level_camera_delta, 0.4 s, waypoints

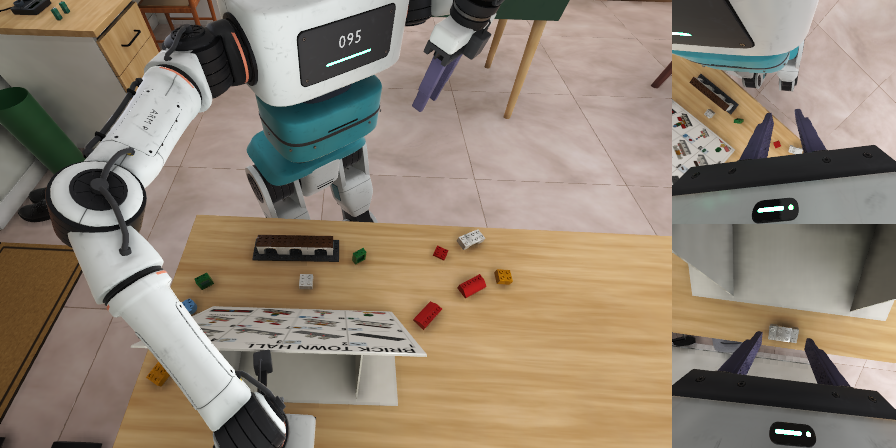R -91 673 8, 0 100 0, 100 0 -5, 80. L 190 402 587, -15 98 14, 68 0 74, 41. Base. Camera 741, 1 83 56, 100 -1 0

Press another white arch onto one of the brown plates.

R500507500500500500500 L500500500 B500500500
